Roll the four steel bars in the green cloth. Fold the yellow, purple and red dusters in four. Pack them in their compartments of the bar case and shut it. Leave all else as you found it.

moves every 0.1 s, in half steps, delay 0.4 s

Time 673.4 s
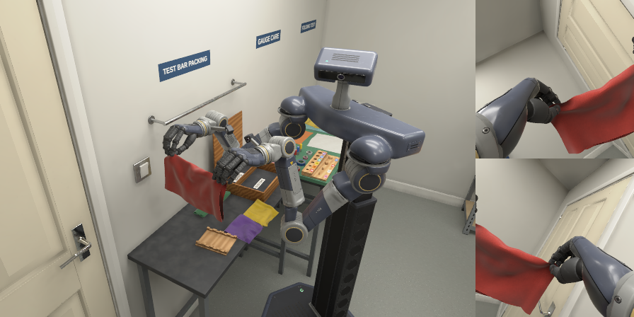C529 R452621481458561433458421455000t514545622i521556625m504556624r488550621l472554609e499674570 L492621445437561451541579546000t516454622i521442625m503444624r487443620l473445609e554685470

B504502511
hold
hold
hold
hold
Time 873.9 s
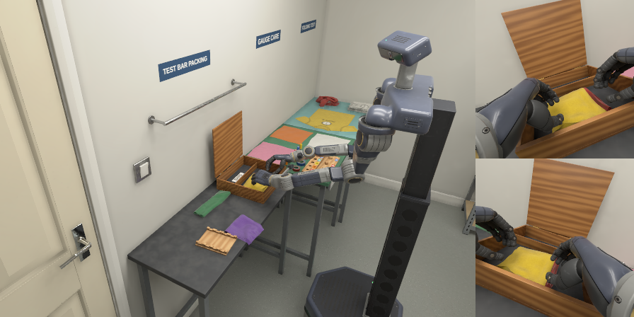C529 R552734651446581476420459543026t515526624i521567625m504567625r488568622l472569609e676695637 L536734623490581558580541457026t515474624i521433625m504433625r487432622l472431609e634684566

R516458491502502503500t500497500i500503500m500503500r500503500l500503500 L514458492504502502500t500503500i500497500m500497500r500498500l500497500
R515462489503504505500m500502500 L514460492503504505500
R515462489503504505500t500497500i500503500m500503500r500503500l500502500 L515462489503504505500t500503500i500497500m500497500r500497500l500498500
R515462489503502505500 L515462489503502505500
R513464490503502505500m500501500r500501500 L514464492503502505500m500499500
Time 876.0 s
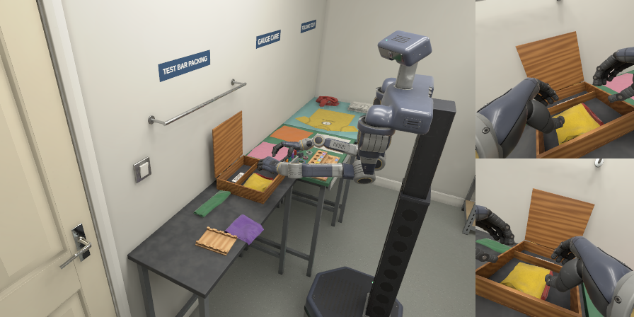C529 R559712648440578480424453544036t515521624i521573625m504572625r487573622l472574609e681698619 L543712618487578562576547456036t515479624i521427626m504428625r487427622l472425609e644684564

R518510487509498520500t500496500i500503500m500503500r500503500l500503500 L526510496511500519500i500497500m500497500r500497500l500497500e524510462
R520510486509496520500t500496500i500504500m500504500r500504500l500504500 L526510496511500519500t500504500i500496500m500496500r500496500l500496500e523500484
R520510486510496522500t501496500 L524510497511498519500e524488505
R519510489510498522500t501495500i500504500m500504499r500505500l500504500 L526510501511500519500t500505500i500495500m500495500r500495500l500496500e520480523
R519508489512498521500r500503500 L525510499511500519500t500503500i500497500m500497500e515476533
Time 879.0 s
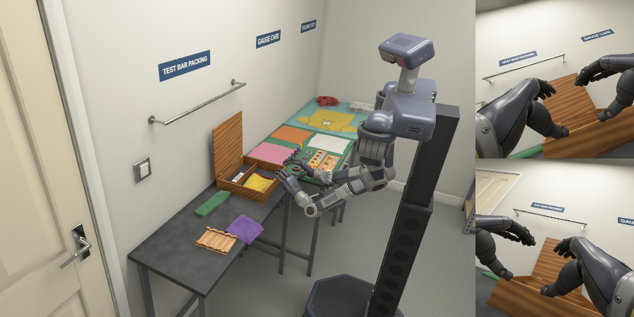C529 R570720621405528491471406517080t515499624i521594625m504594625r487594622l473596607e674695581 L559720602450530581530594484080t515501624i521406626m504406625r487405621l473405607e649682547

B489565496
B490563495
B490559495
B491554496
B492547497
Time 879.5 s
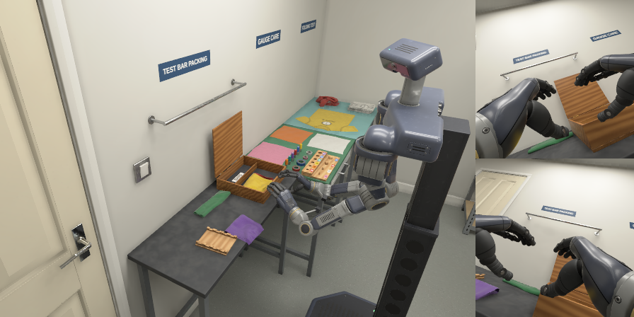C529 R559720589404528493471406517080t515499624i521594625m504594625r487594622l473596607e664695548 L549720571451530582530594483080t515501624i521406626m504406625r487405621l473405607e637682515

B494539498
B495529498
B497519499
B499509499
hold
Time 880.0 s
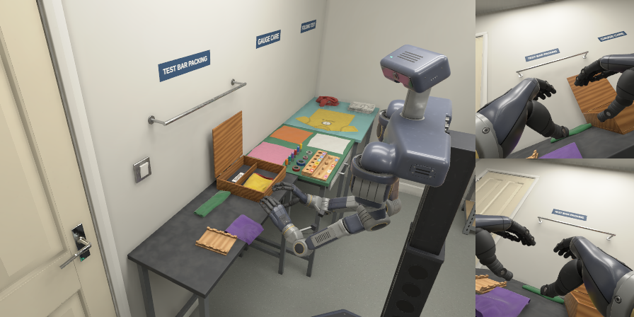C529 R550720562404528494471406517080t515499624i521594625m504594625r487594622l473596607e653695519 L539720543452530583530594483080t515501624i521406626m504406625r487405621l473405607e627682486

R504500502500500500500
L503500501
hold
hold
hold
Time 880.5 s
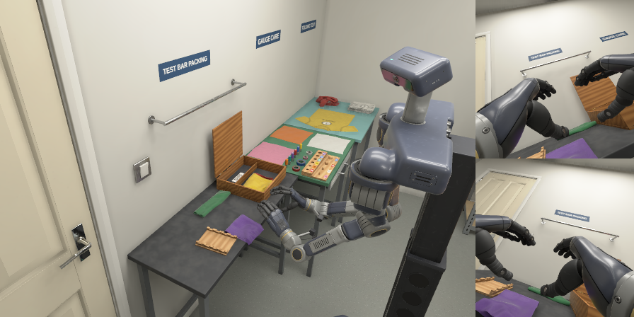C529 R548720556404528495471406518080t515499624i521594625m504594625r487594622l473596607e650695510 L537720538453530583530594482080t515501624i521406626m504406625r487405621l473405607e623682478

hold
hold
hold
R502504499 L502504499
R501516497e500516500 L501516497e500516500
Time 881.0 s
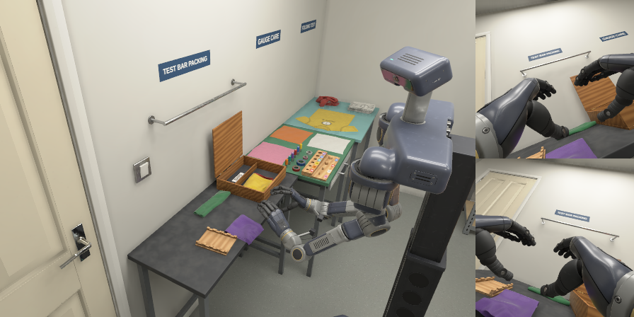C529 R548720556404529495471406517080t515499624i521594625m504594625r487594622l473596607e650695510 L537720538452530583530594483080t515501624i521406626m504406625r487405621l473405607e623682478

R501530497e499534498 L501530497e502534499
R501540497e500544500 L502540499e500544500
R502548499e501544506 L502548499e496544500
R502550499e500544507 L502550499e493544500
R501542497e499542503 L502544499e497542499
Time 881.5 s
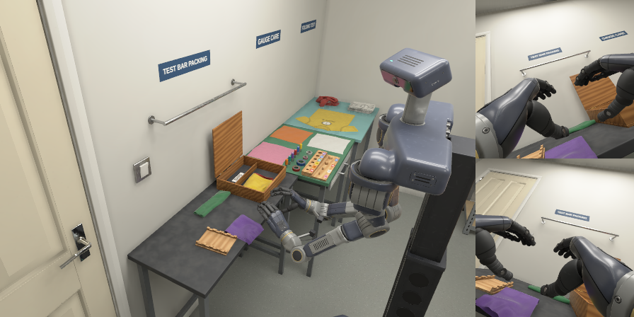C529 R548723556404529495471406517080t515499624i521594625m504594625r487594622l473596607e650696510 L537723538452530583530594482080t515501624i521406626m504406625r487405621l473405607e623683478

R501538497e500540500 L501538497e500540500
R502538499e500540500 L501538497e500540500
R502538499e500540500 L502538499e500540500
R502540499e501542502 L502540499e498542501
R502542499e501542502 L501542497e498542501
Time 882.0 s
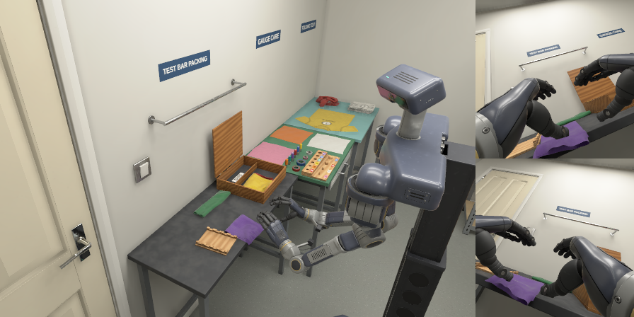C529 R548735556404528495471406518080t515499624i521594625m504594625r487594622l473596607e650708511 L537735538452530583530594483080t515501624i521406626m504406625r487405621l473405607e622695478

R502540499e500542500 L501540497e500542500
R501538497e500542500 L502540499e500542500
R501538497e499542498 L502538499e502540499
R501530497e499540494 L500528500e505538501
R502516499e500528493 L500516500e507526500
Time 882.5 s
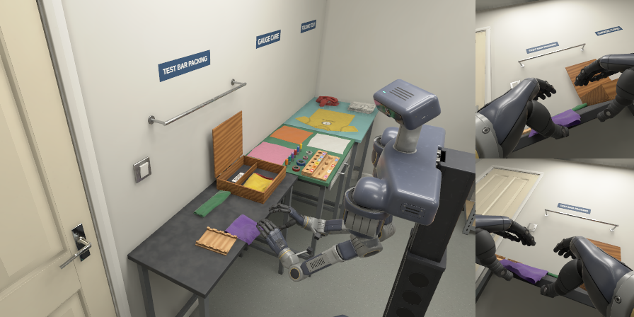C529 R548747556404528495471406518080t515499624i521594625m504594625r487594622l473596607e650719511 L537747538452530583530594483080t515501624i521406626m504406625r487405621l473405607e622707478

Le503510501
hold
hold
R500500500 L501500497
hold
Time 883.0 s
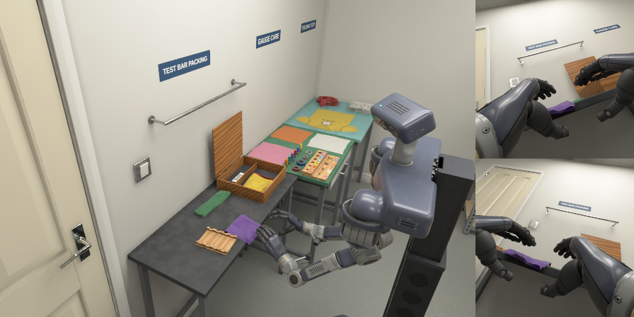C529 R548754556404528495471406518080t515499624i521594625m504594625r487594622l473596607e650729510 L537754538453530583530594482080t515501624i521406626m504406625r487405621l473405607e623717478

L497500499
L493502504
L486502508501500502500t500499500
L481504511
L475504512502498503500t500497500m500501500r500501500
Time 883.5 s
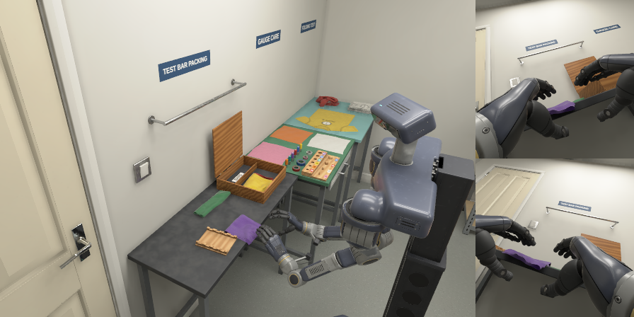C529 R548754556404528495471406518080t515499624i521594625m504594625r487594622l473596607e650729510 L537754538453530583530594483080t515501624i521406626m504406625r487405621l473405607e623717478

L471504514t500499500i500501500
L471504517502500503500l499500500
L469504518
L467504519r500501500
L466502520l500499500
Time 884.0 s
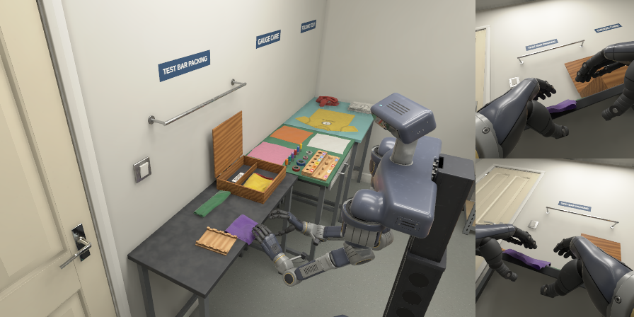C529 R548754556404529495471406518080t515499624i521594625m504594625r487594622l473596607e650729510 L532755541451529583528595484078t515499624i521406626m504406625r487406621l473405607e618718479

L467502519t500498500
L472502516t500493501i500502500m500502500
L479502512t500499500i500499500m500501500r500502500l500501500
L484502509t500494500i500503500m500502500
L490504506t500501500i500502500m500502500r500502500l500502501
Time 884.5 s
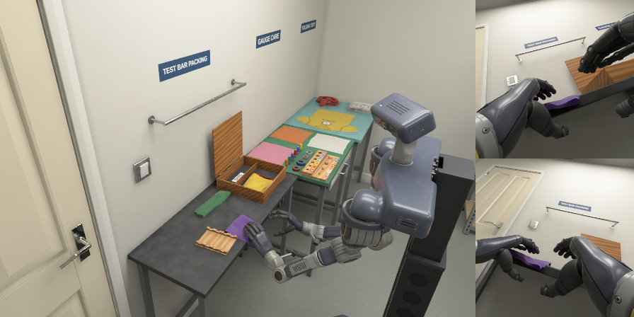C529 R548754556404529495471406518080t515499624i521594625m504594625r487594622l473596607e650729510 L522756547451527583527595484077t515499624i521407626m504407625r488407621l472406608e607719482

L493504504t500498500i500502500r500505500l500504502
L495502503t500492500i500504500m500504500r500506500l500505502
Lt500500499i499500500m500501500r500504500l500503501
L499500498t500503500i500501500r500498500l500499500
Lt500503500i500502500m500502500r500499500l500499500
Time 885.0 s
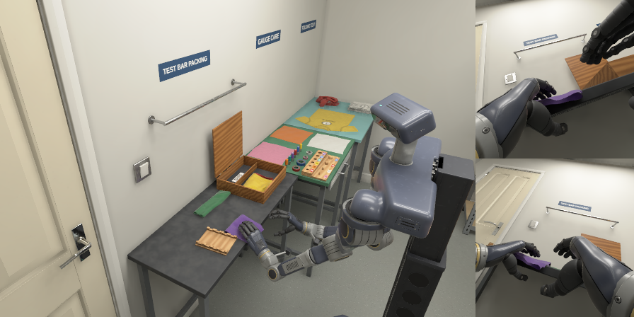C529 R548754556404529495471406518080t515499624i521594625m504594625r487594622l473596607e650729510 L517758550451528583527595484070t515494625i521409626m504409625r488409621l472407608e599719483

hold
L502500499t500499500
hold
Lt500498500i500502500m500503500r500503500l500501500
L502500499t500497500i500501500m500501500r500505500l500504500
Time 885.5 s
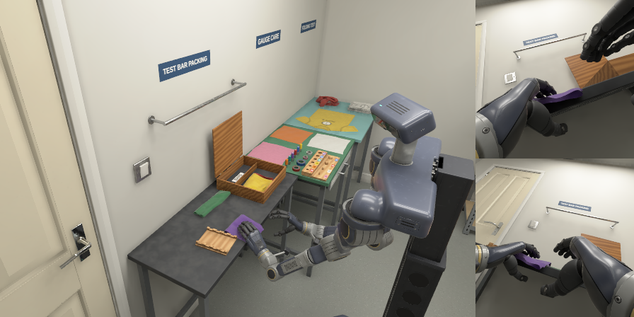C529 R548754556404528495471406518080t515499624i521594625m504594625r487594622l473596607e650729510 L516758550451528583527595484067t515494625i521412626m504412625r488412621l472410609e597719484

L503502498t500499500i500501500m500502500r500502500l500500499
L503504498t500495500i500502500m500502500r500504500l499502499
L503504498t500499500m500501500r500499500l499496499
L502504499t500494500i500503500m500502500r500504500l499502498
L502506499t500502500i500500499m500499500r500498500l500497499
Li500499500l500497499
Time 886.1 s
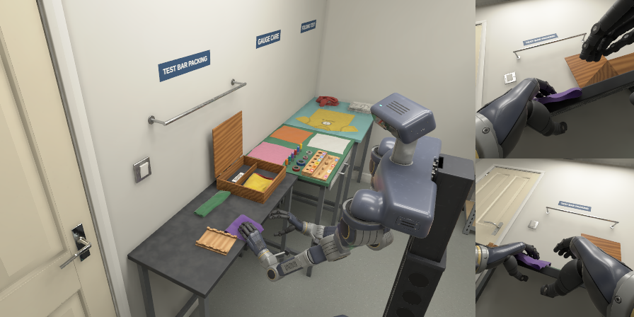C529 R548754556404528495471406518080t515499624i521594625m504594625r487594622l473596607e650729510 L516759550451528583527595484062t515491625i521414626m504415625r488416621l474417611e597719483

Li500499500m500499500r500497500
L499504498l500498500
Ll500499500
hold
L500502500
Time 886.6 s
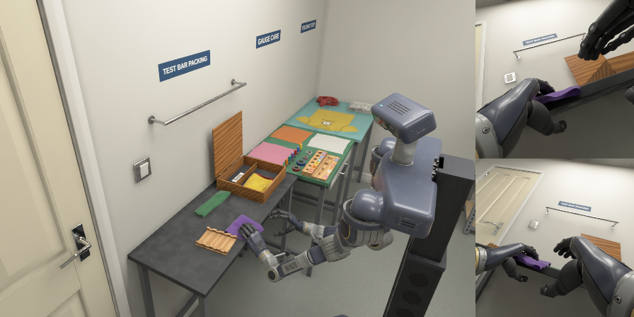C529 R548754556404528495471406518080t515499624i521594625m504594625r487594622l473596607e650729510 L517760550451528582527595484058t515490625i521416625m504416625r488416621l473414609e597719483

Ll500501500
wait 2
L500502500506500499500
L502504499
L505504497506502499500l500501500
L509504495
L510502494503502498500
L512500493
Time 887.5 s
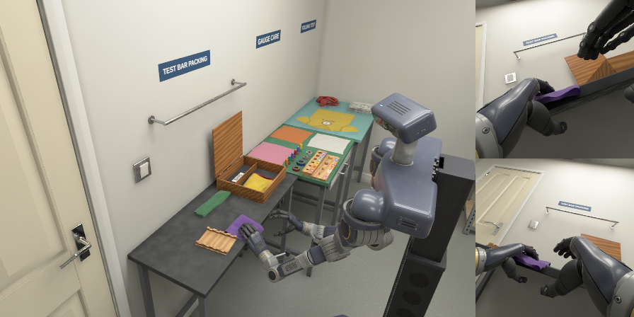C529 R548754556404528495471406518080t515499624i521594625m504594625r487594622l473596607e650729510 L517760550450527582526595484060t515491625i521416625m504415625r488415621l473413609e596719483

L514500492
L513498490r500502500
L513498490m500502500
L511500491
L509500495r500502500
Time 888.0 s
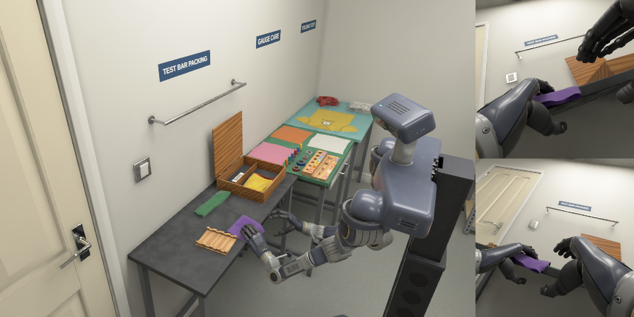C529 R548754556404529495471406518080t515499624i521594625m504594625r487594622l473596607e650729510 L520760549451526583527595486061t515491625i521416625m504415626r488414621l473414609e599720482

L507500496
L507500496m500501499r500503501
hold
hold
Lm500502500
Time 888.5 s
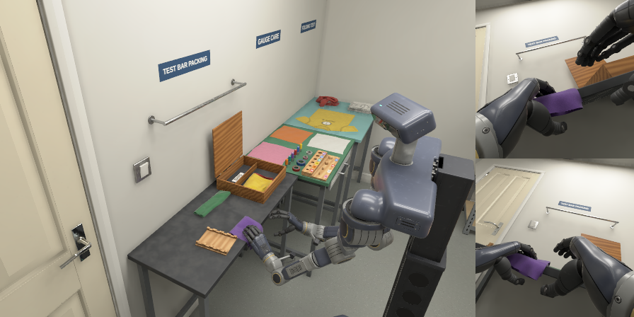C529 R548754556404528495471406518080t515499624i521594625m504594625r487594622l473596607e650729510 L522760547451526583527595486060t515491625i521416625m504415626r487414621l473414609e601720482

Lr500504499
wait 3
R499500498t500499500i500501500m500502500r500501500l500501500 Lt500503500i500496500m500498500r500501500l500498500
R495502496503498501500t500497500i500503500m500504500r500504500l500503499 L501500497497500499500t500505500i500495500m500496500r500498500l500495499
R485504495i500503500r500503500 L499498498t500506500i500494500m500493500r500496500l500494499
R475506496501500502500t500497500i500504500m500503500r500503500l500503499 L499494498m500495500r500496500
R465506495500500504500t500498500m500502500r500502500l500502499 L496492498t500505500i500495500m500495500r500493500l500496499
R464510494t500497500i500503500m500503500r500504500l500502499 L495494496t500505500i500496500m500496500r500494500l500497499
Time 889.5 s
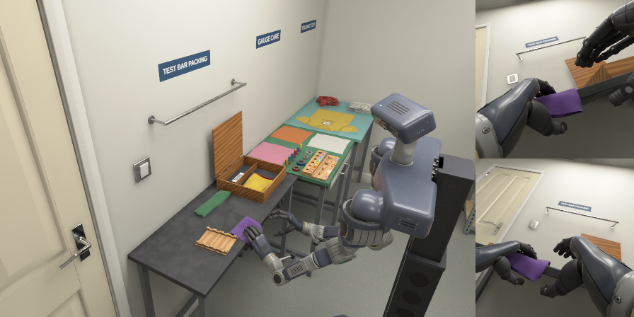C529 R548755556404528495471406517081t515499624i521594625m504595625r487595622l473596607e650729510 L523760547451526583527595486063t515492625i521414625m504414625r487414622l472412609e602720481

R475512494t500497500i500503500m500503500l500503499 L495496496t500506500i500495500m500495500r500494500l500496498
R486510496502500499500i500502500e517504560 L498498497
R486502496e507500547 L498498497
R484498496e494500534 L498498497
R487500501501502502500e490500518
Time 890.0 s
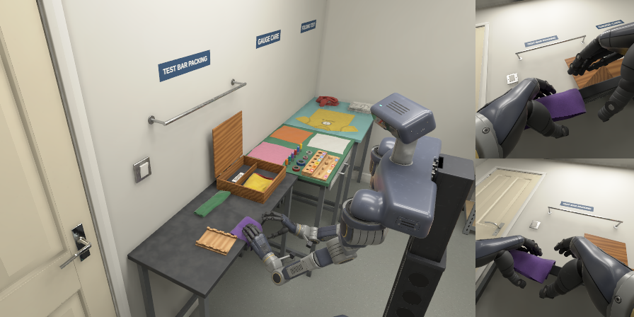C529 R539757555404526494473405516091t515494624i521600625m504600625r487600622l473599605e652732523 L521760546451527583527595485080t515501625i521406626m504406625r487405622l472405607e603720481

R487500498e485500506 L500500496
R485500495t500499500i500501500m500501500r500501500l500501500e482500501 L498498497t500502500i500497500m500497500r500497500l499495498
R481500495e477500500 L495496496
R479500496e475500501 L494498494
R478500494501500502500e474500504 L494498494
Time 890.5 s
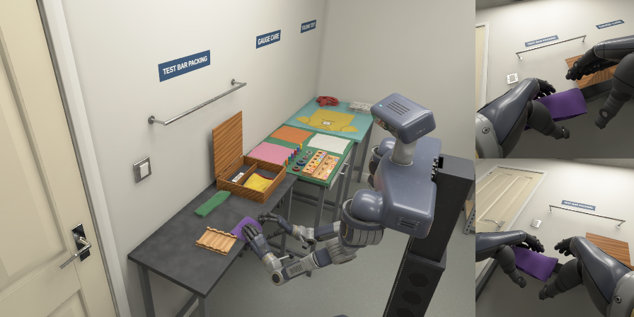C529 R535758555404526495473405516094t515492624i521602625m504601625r487602622l472601604e653732534 L521760546451527583527595485085t515504625i521404626m504404625r487403622l473405607e602720481

R477500497e471500506 L492498495t500502500i500498500m500497500r500497500l500498499
R471498498501500502500e466498509 L489496493
R468498500e463496508 L486494492t500502500i500498500l500498499
R472498503e466498506 L484494493
R478498502 L484494496
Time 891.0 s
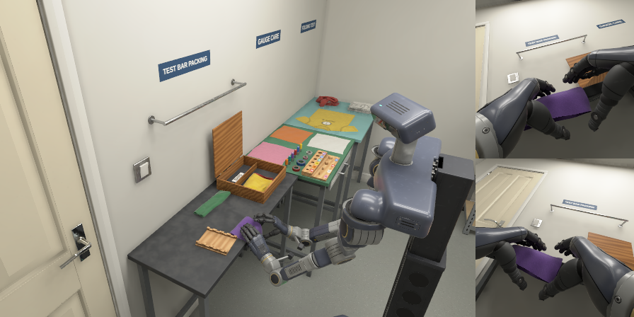C529 R530759554403526495474405515096t515491624i521603625m504602625r487602622l473600604e647732534 L519759545451527583527595485090t515506625i521400625m504401625r487400622l472400605e601720481

R485498502 L488494500
R491498501 L493496500
R496498500 L497496499
R498496501e491500493 L499494498
R500492500 L500488500
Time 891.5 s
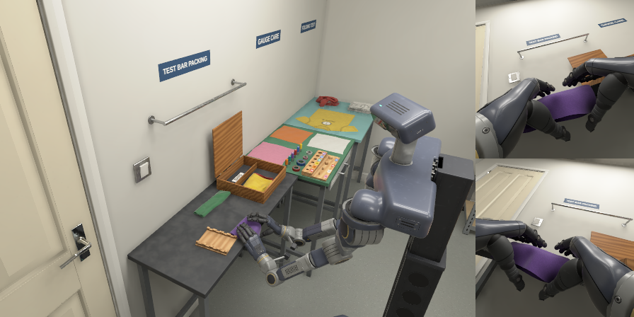C529 R522758555403525495475404515096t515491624i521603625m504602625r487602622l473600604e639731536 L515758544451527583527595485095t515508624i521398625m504398625r487398622l472398604e599720481

R502488496t500501500i500499500m500499500l499501500 L501484497t500499500i500501500m500501500r500501500l500501500
R503486498 L502484496
R505484497t500502500i500498500r500495500l500497501 L504484495t500498500i500502500r500503500l500502501
R508484498t500508502i500496501m500498500r500493500l500496502e507502489 L504482495t500494501m500502500r500506500l500504502
R510486497t500504500i500496500m500496500r500496500l500499500e509502488 L507484491t500498500r500501500l500503502
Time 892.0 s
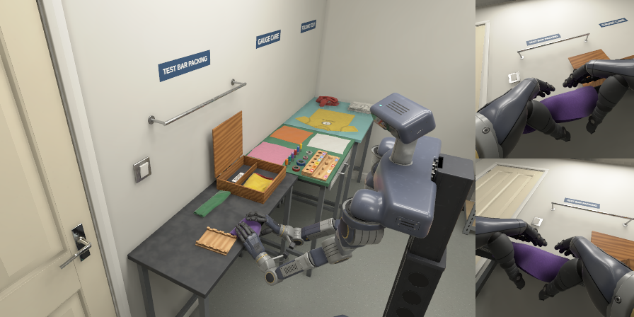C529 R521757555403525495474405515096t515491624i521603625m504602625r487602622l473600604e637731535 L514756544451527583527595485095t515508624i521398625m504398625r487398622l472398604e598720482

R513488495t500502500i500497500l500499500 L510488489t500496501i500502500r500504500
R515490494501500502500t500503501i500499500m500499500r500498500l500498501 L512492488t500491501i500505501m500503500r500503500l500502501
R518494492t500499500i500499500m500498500r500499500 L512494486t500497500i500504500m500505500
R520496491t500506500i500495500m500495500r500496500l500496502 L513496483t500503499i500503499m500505500r500504500l500503501
R520496491t500502499i500496500r500496500 L513496483t500506499i500502499m500505500
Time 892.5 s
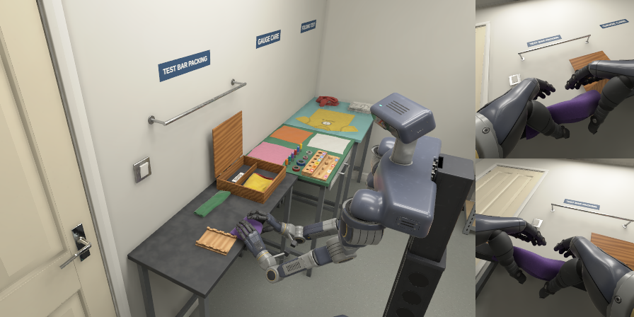C529 R523754555403525495474405515090t515493624i521597626m504599625r487597622l472598605e641732533 L515753543451527583527595485088t515504625i521400626m504400625r487402622l472402606e603719482

R521494492t500508500i500496500m500495500l500495502 L513496483i500504499m500505500r500505500l500504502
R519494493t500503500i500496500m500495500r500496500 L511498484i500506500m500505500r500504500
R518492494500502500500t500504500i500496500m500495500r500496500l501495501 L511498484i500506500m500505500r500505500l500506502
R516490495t500503500i500496500m500495500r500496500 L511496484i500505500m500505500r500504500
R513488495502502499500t500509500i500496500m500495500r500496500l500495500 L510490485t500494501m500501500r500505500l500505500
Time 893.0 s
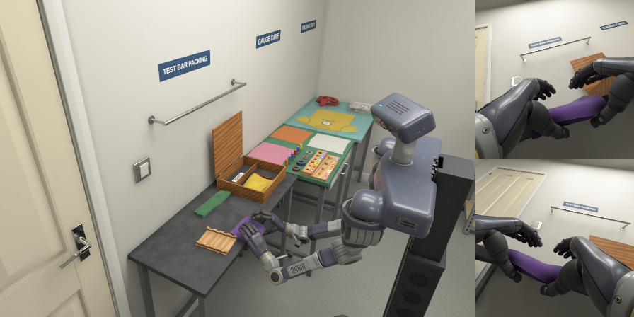C529 R528753553403525495475404514079t515499625i521593626m504593625r487592622l472594607e646732531 L518751539451527583527595485082t515504624i521406625m504407625r487408622l472406607e607720480

R511484496502504499500t500504500i500496500m500495500r500496500 L506486487t500498500i500502500m500501500r500501500l500501500e514502492
R510484497t500508500i500496500m500495500r500495500l500495500 L502484487t500491500i500506500m500505500r500505500l500505500e512502493
R507484496501502502500t500503500i500496500m500495500r500495500 L498486489t500490499m500505500r500505500e509500495
R505486497501502502500t500503500i500495500m500495500r500495500l500495500 L499486491t500490499i500506500m500505500r500505500l500505500
R505488497500502500500t500503500i500495500m500495500r500495500 L499488491t500489500i500505500m500505500r500505500l500504500
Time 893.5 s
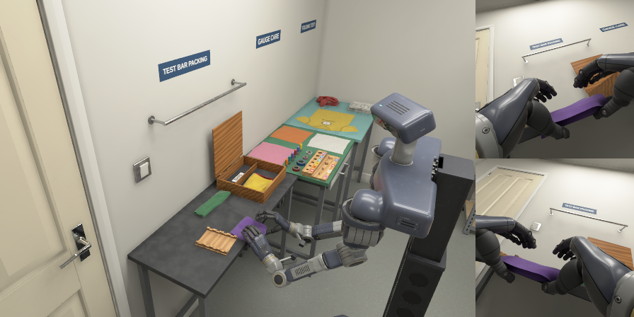C529 R531750552403525497474404514063t515508625i521586626m504585625r487587622l473586609e652732530 L521750535451527583527595485073t515502625i521414625m504413625r487415622l472414609e611720478

R503490498500502500500t500503500i500495500m500495500r500495500l500495500 L500490493t500488500i500505500m500505500r500505500l500504500
R503494498502504499500t500504500i500495500m500495500r500495500 Lt500495500i500505500m500505500r500505500l500504500
R503498498t500504500i500495500m500497500 L501498497t500496500m500505500
R503502498500502500500t500504500 L502502496t500499500i500500501m500501500r500504500l500504500
R503504498500502500500m500499500r500495500l500496500 Lt501492499i500503500m500501500r500504500l500504500
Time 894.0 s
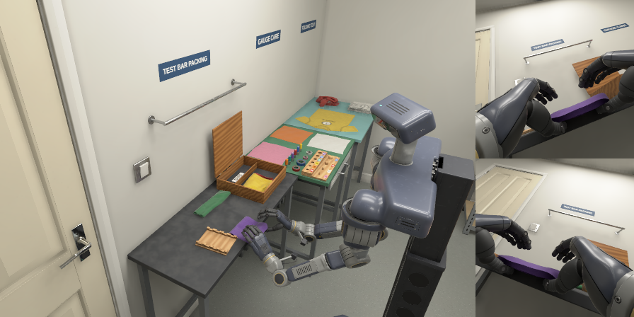C529 R533747552403525499475404515050t515513625i521579626m504578625r487579622l472579609e656732529 L520747532451527583527595485051t515488624i521422625m504420625r487422622l472420609e614720477

R502502499t500509498i500495499m500497499r500493500l500493500 L502502499t501500500i501500500r500501500l500501500
Rt500502500i501500500m501500500r500501500l500501500 L502500499t500493499i500505499m500503499r500504500l500504500
Ri500501500m500501500 Lt499501501i500499500m500501500r500497500l500497500
Lr500497500l500497500
hold
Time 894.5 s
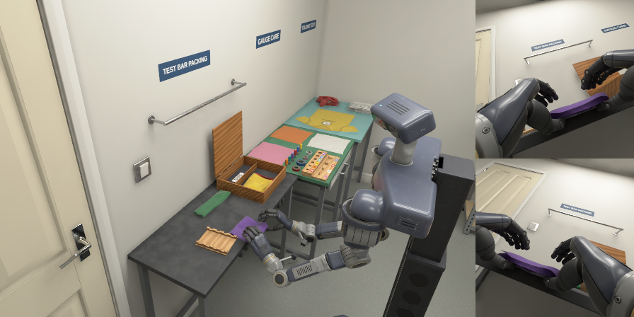C529 R534747552403526501474404515040t515518625i521574626m504573625r487572622l473574609e657732529 L520747532451527583527595485038t515479624i521427625m504425625r487428622l472426609e614720477

Lt500501500
hold
Rt500503499i500499500r500495500l500495500 Lt500497499r500505500l500505500
R503498498499500498500t500509499i500496500m500499500r500494500l500494500 Lt501491499i500503500m500502500r500506500
R503498498498500497500t500504500i500495500m500496500l500496500 L503500498498498501500t500496500i500504500m500505500r500504500
R504502495 L504500495i500504500
R504504495t500501500i500496500m500496500r500497500l500498500 L504502495t500499500i500502500m500501500r500503500l500503500
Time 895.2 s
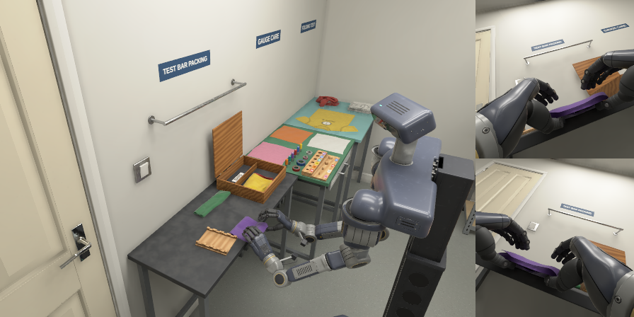C529 R533747552403526501475404515039t515520625i521574625m504574625r487575622l473576609e657732528 L520747532451527583527595485039t515480625i521427625m504426625r487426622l472424609e614720477

R505504497t500499500i501500500m500499500l500497500 L502504496t499500500m500501500r500502500l500502500
R503504498t500505499i500498500r500496500l500495500 L503506498t500496500i500504500m500505500r500504500l500505500
R503504498t500501500m500499500l500499500 L503506498m500505500r500503500
R503504498t500504500i500495500m500496500r500496500l500496500 L503504498t500496500i500505500m500505500r500505500l500505500
R503504498i500495500 L502504496t500496500i500505500m500505500
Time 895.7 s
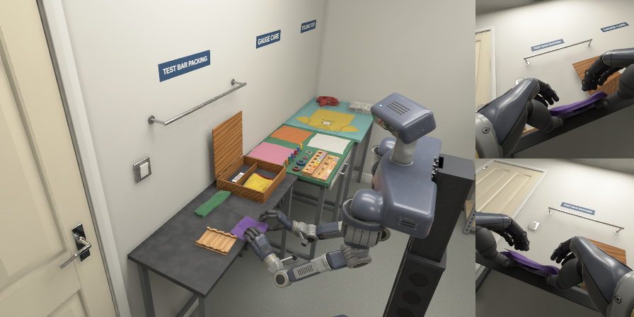C529 R534747551404527501473405516029t515525624i521568625m504570625r487568622l472571609e658732528 L521747531450528582527595484029t515475624i521431625m504430625r487431622l472429609e615720477

R503504498t500504500i500495500m500496500r500495500l500495500 L502504496t500496500i500505500m500505500r500505500l500504500
R501504497t500504500i500495500m500496500l500496500 L502504499t500496500i500505500m500505500
R501504497i500495500m500496500r500495500l500495500 L502504499t500496500i500505500m500505500r500505500l500505500
R502504499t499504500i500495500m500496500 L503504498t500496500i500504500m500504500r500503500
R503504498t499504500i500495500m500496500r500494499l500495500 L503504498t500496500i500505500m500505500r500506500l501506500
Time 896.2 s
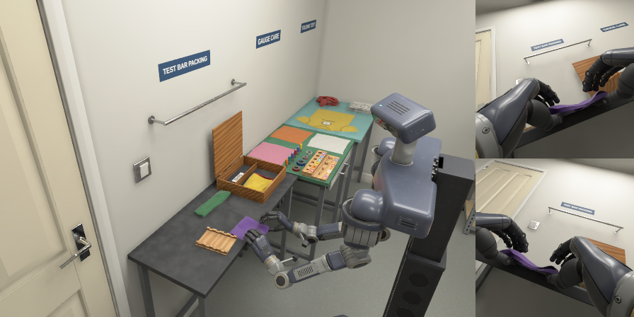C529 R535749551404527501473405516021t515529624i521564625m504566625r487563622l472565609e658732528 L522749531450528582527595484019t515470624i521436625m504436625r487437622l472436609e614720477

R503504498t500504500i500494500m500495500r500494499l500495500 L503504498t500496500i500505500m500505500r500506500l501506500
R502504496t500504500i500494500m500495500r500494500l500495500 L503504498t500496500i500505500m500505500r500506500l500506500
Rt500504500i500494499m500495500r500495500l501495500 Lt500495500i500506500m500505500r500506500l500506500
R502500499t500504500i500494498m500495500r500495500l501495500 Lt500494500i500507499m500506500r500505500l500505500
Rt500505500m500495500l500495500 Lt500496499m500504499
